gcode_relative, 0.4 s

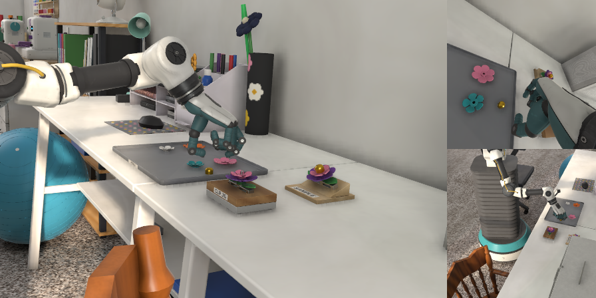R 512 -466 44, -1 0 -100, 77 -64 -1, 24, tips 16 20 107, 16 74 108, 6 43 74, -10 40 66, -22 39 60. Base. Camera -227 -1174 291, 72 66 -22, 69 -73 5

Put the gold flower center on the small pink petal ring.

G91 G1 X11.5 Y20.8 Z-18.2 A0.1 B-0.5 C2.1 S23.8
